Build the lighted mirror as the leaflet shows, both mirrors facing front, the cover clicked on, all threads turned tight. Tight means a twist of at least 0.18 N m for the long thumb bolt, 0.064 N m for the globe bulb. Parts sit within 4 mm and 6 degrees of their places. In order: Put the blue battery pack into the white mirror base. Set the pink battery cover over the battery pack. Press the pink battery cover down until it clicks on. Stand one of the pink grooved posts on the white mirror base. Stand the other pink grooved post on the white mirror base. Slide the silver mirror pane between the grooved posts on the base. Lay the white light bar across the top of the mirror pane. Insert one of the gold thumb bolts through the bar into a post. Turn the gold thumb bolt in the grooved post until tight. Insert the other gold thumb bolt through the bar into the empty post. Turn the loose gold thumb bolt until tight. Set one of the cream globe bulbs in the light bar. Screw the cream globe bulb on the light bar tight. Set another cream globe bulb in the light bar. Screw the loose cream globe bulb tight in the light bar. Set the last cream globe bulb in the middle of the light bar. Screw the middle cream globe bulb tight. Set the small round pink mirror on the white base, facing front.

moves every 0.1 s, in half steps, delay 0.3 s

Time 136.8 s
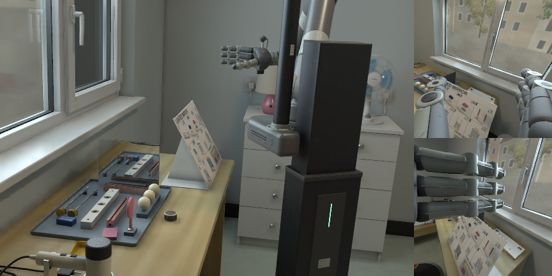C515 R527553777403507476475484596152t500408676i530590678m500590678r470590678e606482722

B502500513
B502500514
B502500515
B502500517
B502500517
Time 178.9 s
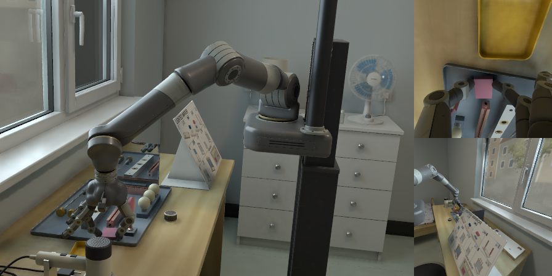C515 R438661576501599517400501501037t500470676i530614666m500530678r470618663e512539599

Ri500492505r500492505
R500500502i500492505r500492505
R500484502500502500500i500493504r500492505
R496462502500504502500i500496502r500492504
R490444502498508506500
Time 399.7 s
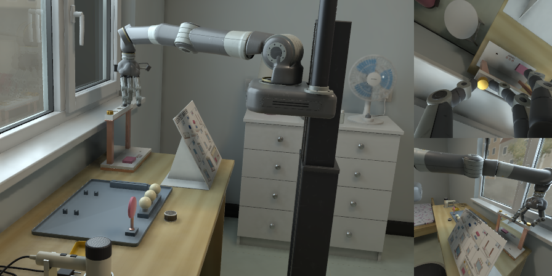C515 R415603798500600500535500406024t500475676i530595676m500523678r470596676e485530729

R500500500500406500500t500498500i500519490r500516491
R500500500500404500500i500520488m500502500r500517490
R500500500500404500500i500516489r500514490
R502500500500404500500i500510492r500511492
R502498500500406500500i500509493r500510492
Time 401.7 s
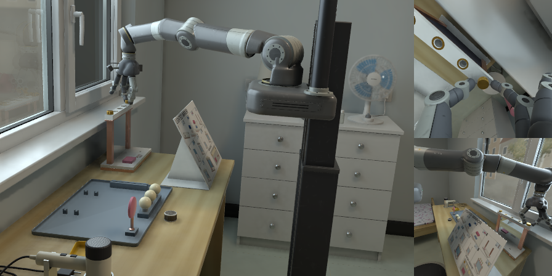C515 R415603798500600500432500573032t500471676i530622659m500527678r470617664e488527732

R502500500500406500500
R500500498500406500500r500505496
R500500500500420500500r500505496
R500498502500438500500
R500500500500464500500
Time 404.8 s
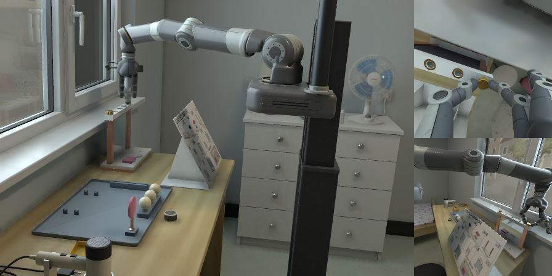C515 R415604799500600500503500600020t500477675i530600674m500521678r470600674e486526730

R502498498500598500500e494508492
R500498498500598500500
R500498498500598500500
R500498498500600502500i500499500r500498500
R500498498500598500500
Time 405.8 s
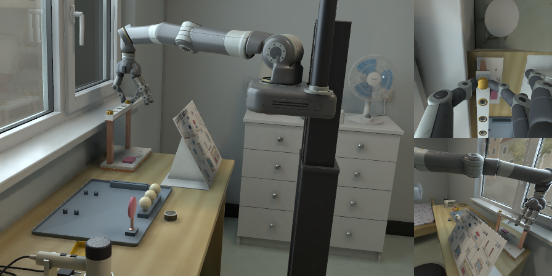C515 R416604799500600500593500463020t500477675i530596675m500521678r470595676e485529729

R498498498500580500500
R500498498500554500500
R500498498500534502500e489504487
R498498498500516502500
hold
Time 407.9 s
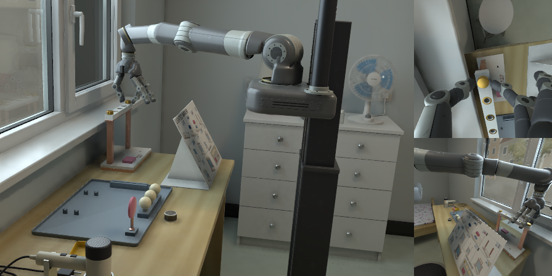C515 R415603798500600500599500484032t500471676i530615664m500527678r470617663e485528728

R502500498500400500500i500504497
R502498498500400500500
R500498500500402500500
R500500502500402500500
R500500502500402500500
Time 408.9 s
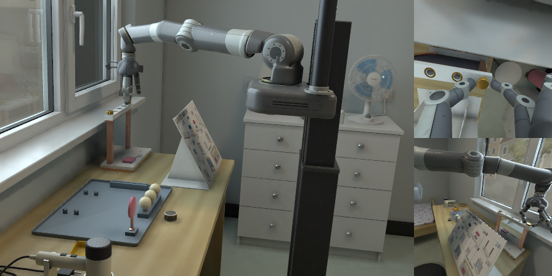C515 R415603798500600500481500598032t500471676i530625657m500527678r470625657e486527730

R502498500500400500500e498502496
R500498500500400500500
R498500500502402500500
R500502500500402500500
R502500500500416500500
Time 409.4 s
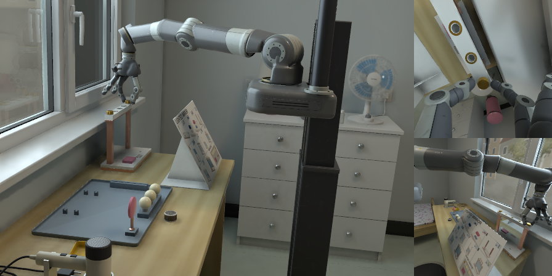C515 R416603798500600500409500541032t500471676i530625657m500527678r470625657e487527730

R502500502500436500500
R500498498500462500500
R500500498500486500500
hold
hold
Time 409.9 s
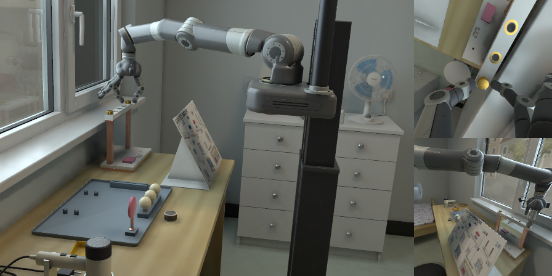C515 R415604799500600500406500466032t500471676i530625657m500527678r470625657e487526731

Rt500502500m500498500
R500498500500502500500t500505500m500495500
Rt500505500
R500500500500502500500t500505500m500495500
Rt500505500m500495500
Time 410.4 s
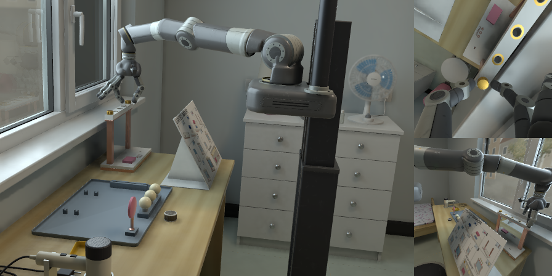C515 R415603798500600500407500464029t500473676i530625657m500525678r470625657e487526731

R500500500500506500500t500502499m500496499r500499501
R500500500500524500500t500506498i500497503m500491497r500495504
R500500498500544500500t500509496i500492507m500486494r500493506
R500500498500570500500i500491508r500492506
R500500500500590500500t500510497i500491507m500485495r500492506
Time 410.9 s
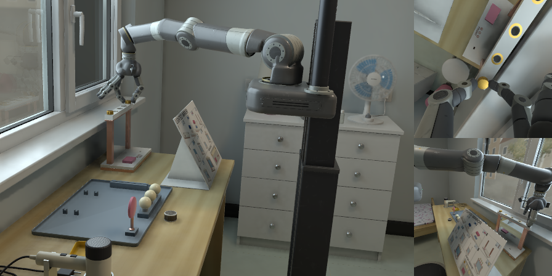C515 R415603799500600500404500473022t500476676i530624657m500521678r470623658e487526731

R500498500500596500500i500491507r500492506
R500498500500598500500i500492505r500492505
R500500500500598500500i500493505r500492505
R500500500500598500500r500492505
R500498500500598500500i500495503r500492505
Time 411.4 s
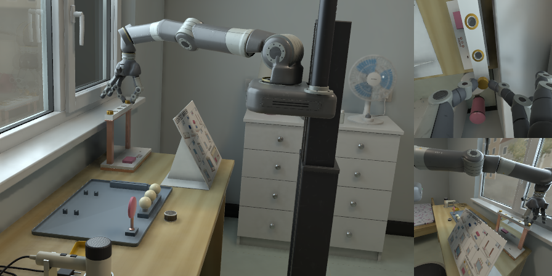C515 R415604798500600500414500552020t500477676i530611668m500521678r470611668e486527730

R500500498500598500500i500499500r500492505
R502500498500598500500r500493504
R500498498500598500500i500498501
R500498500500598500500i500495503r500498501
R502500500500598500500
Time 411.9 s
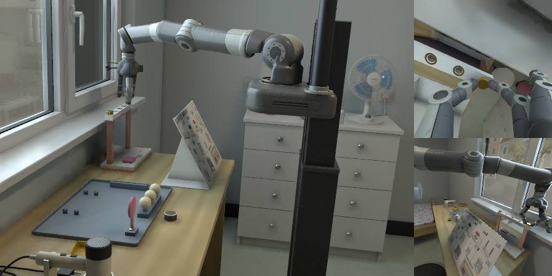C515 R415604798500600500492500600020t500478676i530606671m500521678r470599675e486527730

R502500498500598500500
R500498498500598500500e495506490
R500498498500598502500
R500500498500598500500
R500498498500598500500
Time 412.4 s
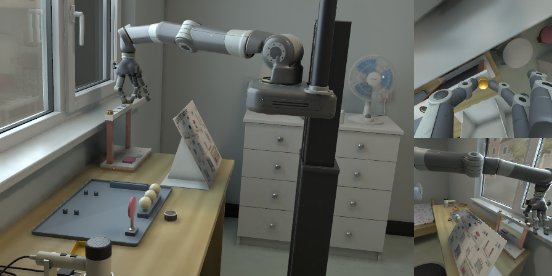C515 R415603799500600500577500564020t500477676i530601674m500521678r470597676e486529729

R500500498500598500500
R500500498500598500500
R500498498500598500500
R500498498500598500500
R500500498500598500500
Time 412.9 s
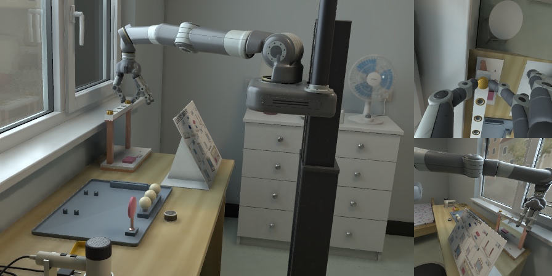C515 R415604799500600500597500475020t500477676i530601674m500521678r470597676e485530729

R500498498500596500500
R500498498500580500500
R500498498500558500500
R500498498500532500500
hold
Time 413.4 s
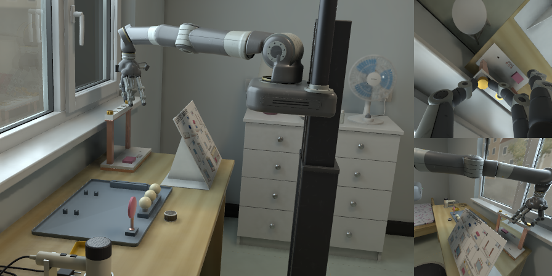C515 R416604799500600500541500409020t500477676i530601674m500521678r470597676e485530729

hold
Rt500508497i500499500m500488495r500499500
Rt500503499m500495499
Rt500499500i500501500m500501500r500501500
R500498498500494500500t500498500i500501500m500502500r500501500
R500500498500476500500t500497500m500503500
R500500500500454500500t500496500m500504500
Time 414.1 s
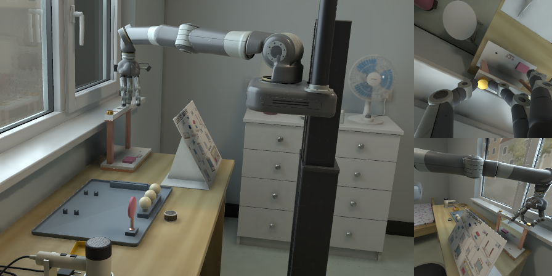C515 R416604799500600500528500404021t500476676i530600674m500521678r470596676e485530729

R500500500500432500500t500496500i500510493m500505500r500512493
R500500502500414500500i500512492m500503500r500519488
R500500500500406500500i500514491r500519487
R500500500500404500500i500515489r500513490
R500500500500406500500i500511491r500510492
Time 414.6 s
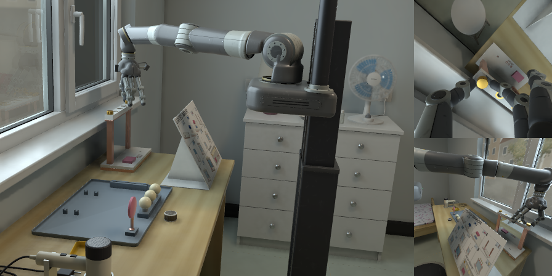C515 R415603798500600500565500424031t500471676i530605671m500526678r470603673e485530729

R500498500500406500500i500507494
R502498500500404500500t500501500i500504496r500504496
R502500500500402500500i500504496r500502498
R500500500500402500500
R500500500500402500500i500505496
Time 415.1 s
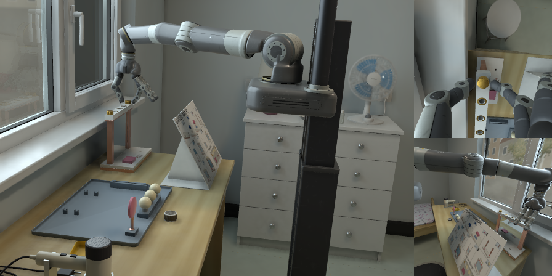C515 R415603798500600500600500506033t500470676i530621660m500527678r470623658e485528729

R500500500500400500500
R500500500500402500500i500503497
R500498500500402500500
R500498500500400500500e500500502
R500500498500400500500
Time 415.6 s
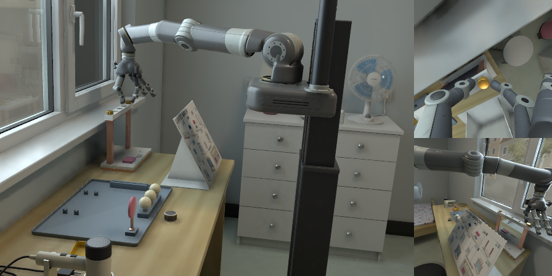C515 R415604798500600500552500585032t500471676i530625657m500527678r470625657e486527729

R500502498500400500500
R500498500500402500500
R502500500500402500500
R502500500500400500500
R500498500500400498500
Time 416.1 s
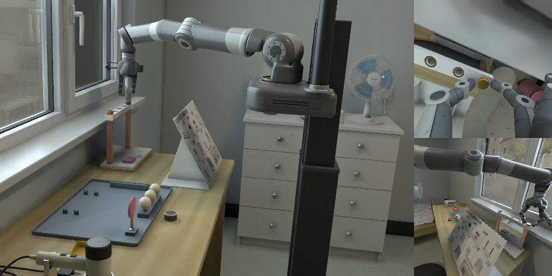C515 R415603798500600500460500592032t500471676i530625657m500527678r470625657e486526730

R500498500500402498500
R502500500500402500500
R500500500500402500500
R500498498500414500500
R500502500500434500500
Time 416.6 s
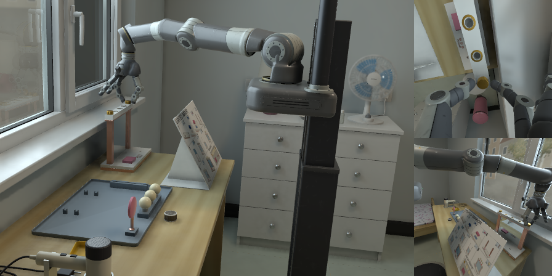C515 R415604799500600500402500520032t500471676i530625657m500527678r470625657e487525731

R500500500500458500500
hold
hold
Rt500502500m500499500
Rt500506500m500494500
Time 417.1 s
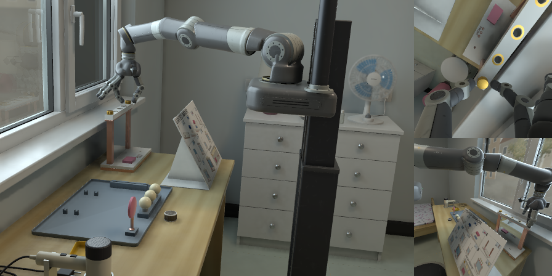C515 R415603798500600500409500459032t500471676i530625657m500527678r470625657e488525732

hold
Rt500506500m500494500
R500500500500502500500t500502499m500498499
Rt500506497i500496503m500491496r500496503
R500500500500506500500t500511496i500493506m500484494r500493506
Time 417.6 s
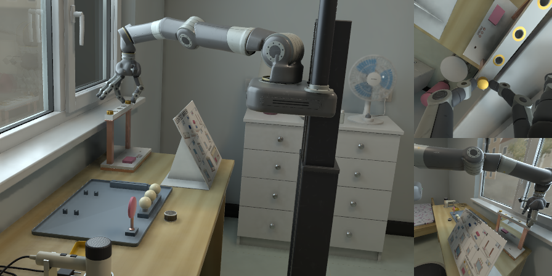C515 R415603798500600500409500459023t500476677i530625657m500522679r470625657e488525732

R500498500500524500500t500513495i500492506m500482493r500492506
R500498500500546500500i500492506r500492506e496506494
R500498500500570500500i500492506m500482493r500492506
R500498500500588500500t500512496i500492505r500492505
R500498500500596500500i500492505r500492505
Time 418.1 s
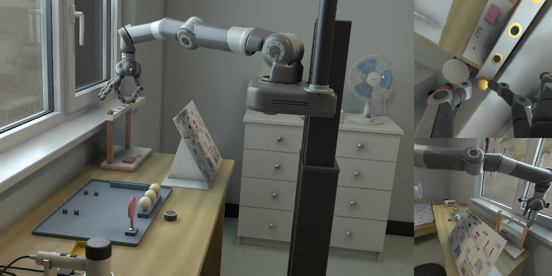C515 R415604798500600500402500478019t500477676i530616663m500520677r470616663e487526731

R500498500500600500500i500492505r500492505
R500498500500600500500i500492505r500493504
R502498498500600500500i500492504r500493504
R502498498500598500500i500491504r500493504
R500498500500598500500
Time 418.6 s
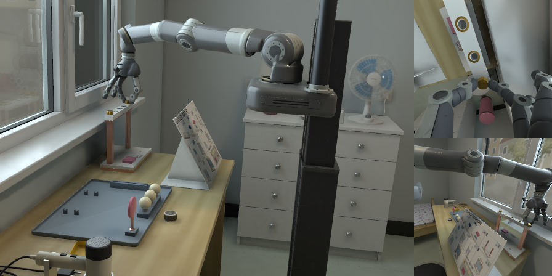C515 R415604799500600500423500564019t500477676i530604671m500520677r470605671e487527731

R500498500500586500500i500495503r500494503
R502498498500568500500
R502498498500542500500
hold
R502498498500502500500
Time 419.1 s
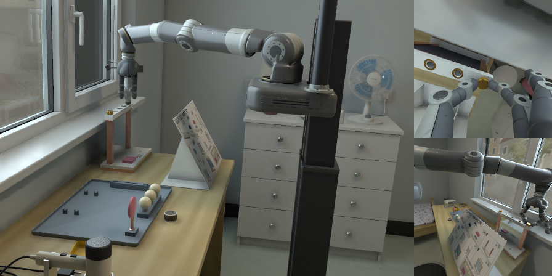C515 R415604799500600500496500600019t500478676i530595676m500521678r470596675e486527730

hold
hold
R502498498500510500500t500515494i500501500m500476490
R502498498500530500500t500516494m500474489
R500498498500542500500
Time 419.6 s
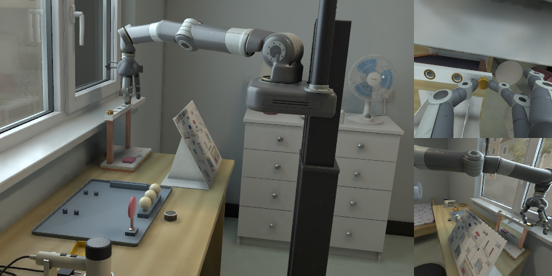C515 R415604799500600500504500600019t500478676i530594677m500521678r470595676e486527730

R502498498500544500500i500499500
R502498498500544500500
R500498498500544500500
R502498498500544500500
R502498498500544500500
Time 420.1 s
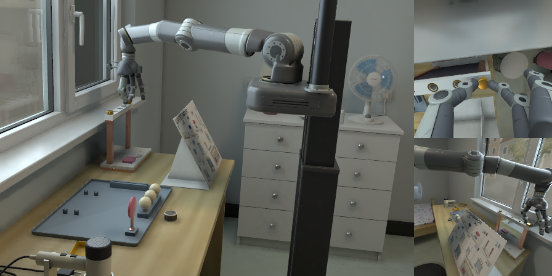C515 R415604799500600500539500592019t500478675i530594677m500521678r470595676e486527729

R500498498500544500500
R502498498500544500500
R502498498500544500500
R500498498500546500500e498506496
R502498498500546500500
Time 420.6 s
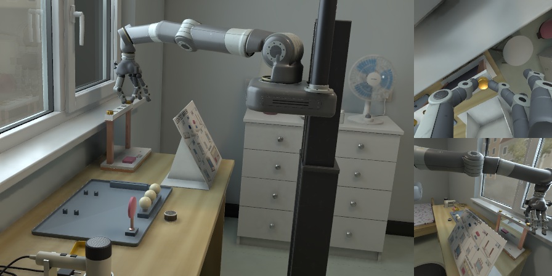C515 R415604799500600500574500567019t500478675i530594677m500520678r470595676e486527729

R502498498500544500500
R500498498500544500500
R500498498500544500500
R500498498500544500500
R500498498500544500500
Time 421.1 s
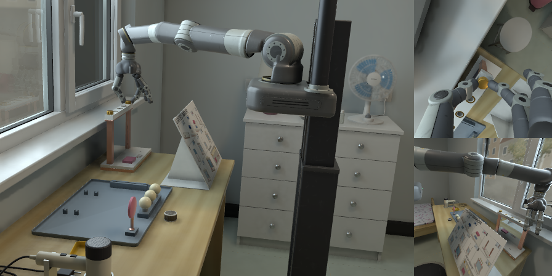C515 R415604799500600501596500529019t500478676i530594677m500520678r470595676e485528729

R500498498498546502500
R500498498500546502500
R500498498500544500500
R500498496500544500500
R500498498500544500500
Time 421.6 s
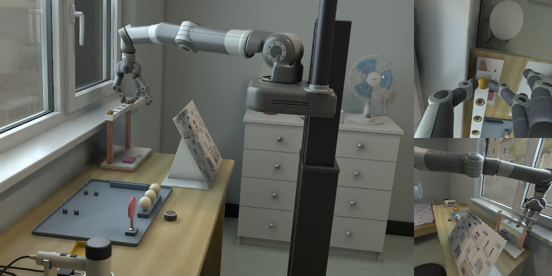C515 R415604799500600500599500486019t500478676i530594677m500520678r470595676e485528728

R500498498500546500500
R500498498500546500500
R500498498500546500500
R500498496500546500500
R500498498500546500500
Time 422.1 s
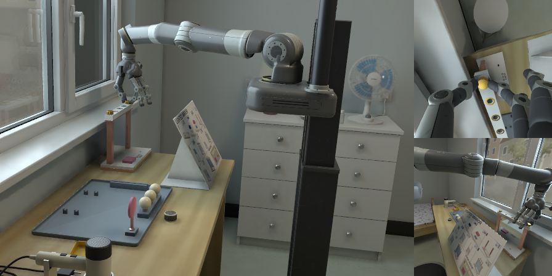C515 R415604799500600500584500446019t500478676i530594677m500520678r470595676e485528728

R500498498498546500500
R502498500500546500500
R502498500500546500500
R500498500500546500500
R502500502500534500500
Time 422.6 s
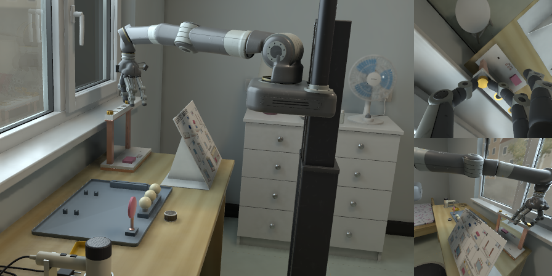C515 R415604798500600500554500416019t500478676i530594677m500520677r470595676e485529728

hold
hold
R506500502m500478491
R506498502t500508497m500489496
Rt500499500m500500501
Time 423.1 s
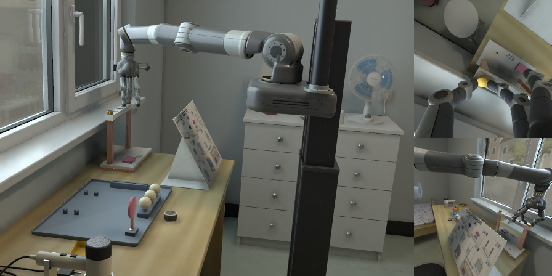C515 R415603798500600500533500406018t500477676i530594677m500519677r470595676e485529728

R506496502500498498500t500498500m500501500
R504496502500494498500t500497500m500503500
R502498502500480500500t500497500m500503499
R500500500500462500500t500495500i500510495m500506500r500510495
R500500498500440500500i500517491m500506500r500516491
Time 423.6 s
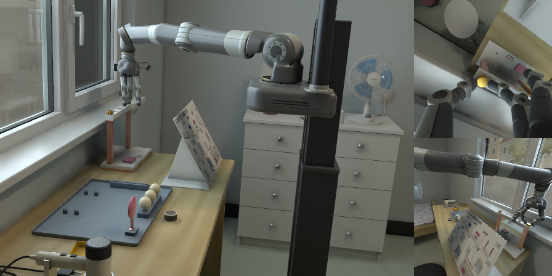C515 R415603798500600500534500406022t500475676i530594677m500521678r470595676e486529729

R502500500500424500500t500497500i500517491r500517490e496500494
R500498500500416500500i500516489r500515490
R498500500500414500500i500514489r500512492
R500498500500414500500i500511491r500509493
R502498500500420500500i500507494r500507494
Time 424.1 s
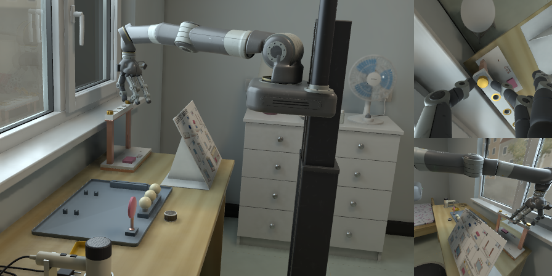C515 R416603798500600500581500442034t500470676i530613667m500528678r470613666e485529729

R500498498500434500500
R500500500500452500500i500502499
R500502502500476500500r500502499
R500500500
R500500498500500500500
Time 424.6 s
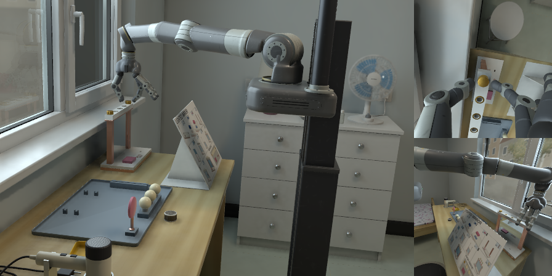C515 R415602798500600500600500506034t500470676i530624657m500528678r470624657e485528729

hold
R500500500
hold
hold
hold
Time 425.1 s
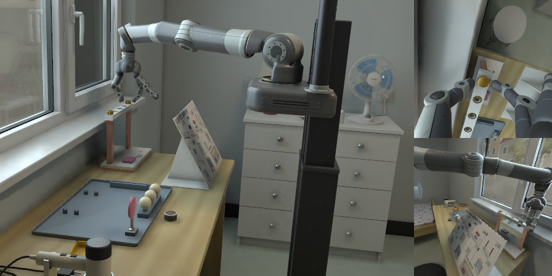C515 R415603798500600500600500509034t500470676i530625657m500528678r470625657e485528729

R500504502t500506500m500493501
R502508504m500490501
R502506504t500506500m500496500
Rt500506500m500495500
Rt500504498i500499501m500492497r500499501
Rt500512495i500496503m500479492r500496503
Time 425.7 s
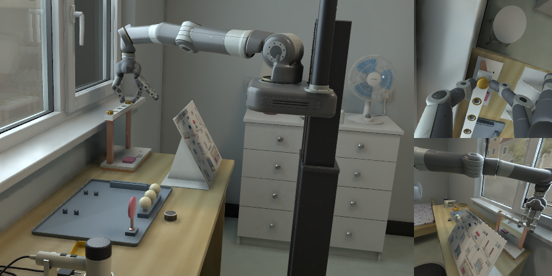C515 R416604799500600500600500509023t500475676i530625657m500522679r470625657e486529730

R500500500t500519492i500493506m500469485r500492506
Rt500520491i500493506m500467484r500492506
Rt500521491i500492506m500467484r500492506
Ri500492506r500492506
Rt500520492i500492506r500492505
R498496498i500492505r500492505
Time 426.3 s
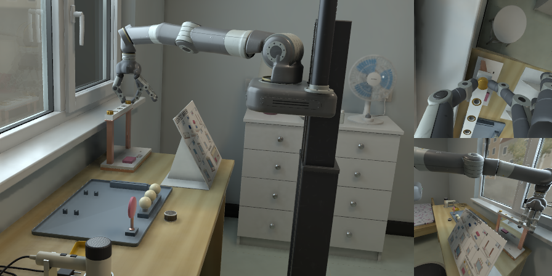C515 R416604799500600500600500509019t500478675i530618663m500520678r470617663e486529730

Ri500492505r500492505
Ri500495503r500492505
Ri500494503r500492505
Rr500492504
R498496500500506502500
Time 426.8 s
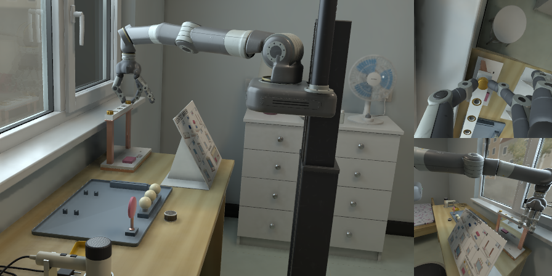C515 R416604799500600500600500509019t500478675i530605671m500520678r470605671e486529730

R498496500500518502500i500496502
R498496498500526500500
R498496498500530500500i500496502r500498501
R498496498500532500500
R498496496500532500500
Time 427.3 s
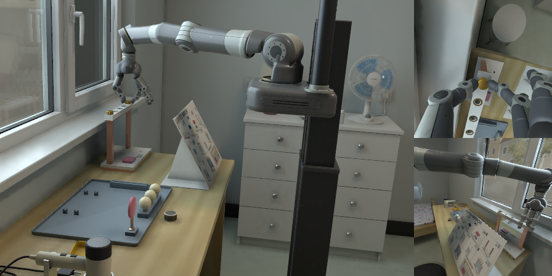C515 R416604799500600500600500500018t500478675i530599675m500520678r470596676e486529730

R498498496500530500500
R498498496500530500500
R498498494498526500500
R496498492
hold
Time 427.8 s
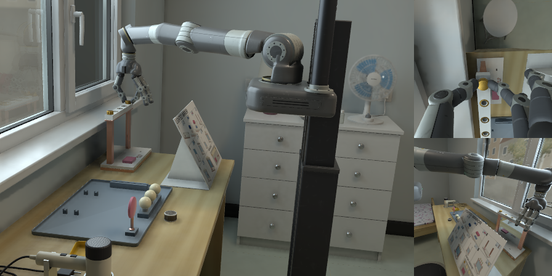C515 R416604800500600501596500473017t500479675i530596676m500520678r470594677e486529730

R494498490
R496498492
hold
R500498498500500500500
hold
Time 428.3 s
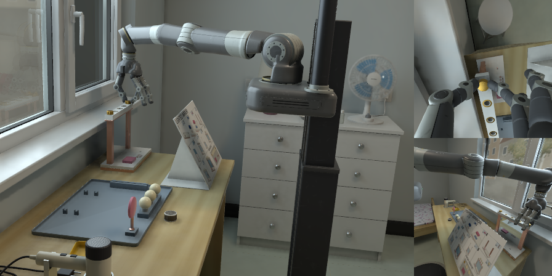C515 R416604800500600501594500465016t500480675i530596676m500520678r470594677e487530732

hold
hold
R500500500500500500500
hold
hold
Rt500517493i500498500m500466483
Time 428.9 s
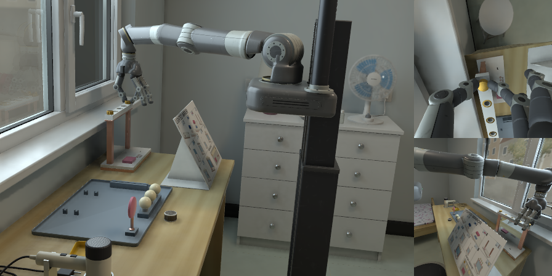C515 R416604800500600501594500466016t500480675i530596676m500520678r470594677e487530732

R500500498t500513495i500499500m500472488
R500498494t500505498m500489496
R499496490498504500500t500499500i500502500m500501500
Rt500498500m500502500
R498496492t500498500m500503500
R498494494t500497500m500503500
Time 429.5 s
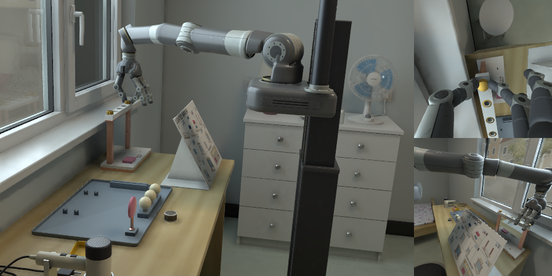C515 R416604800500600501594500465019t500478675i530596676m500521678r470594677e486529730

R500490498t500492500i500512493m500507499r500514493
R502484502i500515491m500506500r500519489
R502478502t500494501i500516490r500522486
R502478500i500515489r500515489
R500480500i500513490r500512491
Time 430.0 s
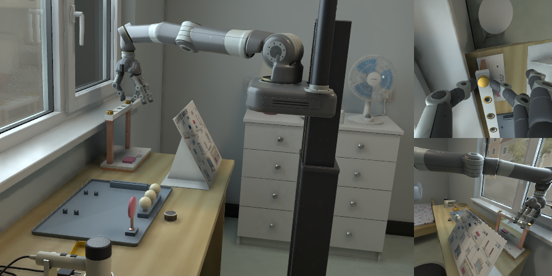C515 R415601799500600500594500465033t500472675i530605671m500528678r470605671e486528730

R500486498i500510492r500507494
Rr500504496
Rr500502498
Ri500501499
Ri500501499
